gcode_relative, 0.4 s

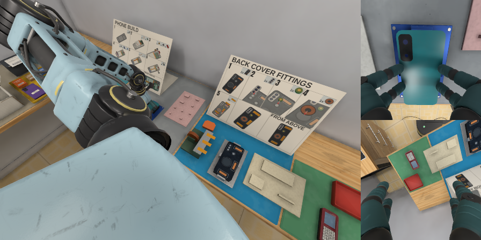R 545 -164 332, 0 0 -100, 0 100 0, 112, tips 19 -66 131, 19 66 131, -19 66 131, -19 -66 131. L 187 558 31, 0 0 -100, 42 -91 0, 54, tips 19 35 118, 19 -35 118, -19 -35 118, -19 35 118. Base. Head 58 55. Camera 91 62 623, 30 48 -82, 85 -53 0

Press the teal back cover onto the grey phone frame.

T2 G91 G1 X1.6 Y-2.6 Z31.8 A0.0 B0.0 C0.0 S66.8
T2 M100 (thumb) 0.0 8.5 9.6
T2 M100 (index) 0.0 -9.4 10.6
T2 M100 (middle) 0.0 -9.4 10.6
T2 M100 (ring) 0.0 9.5 10.5
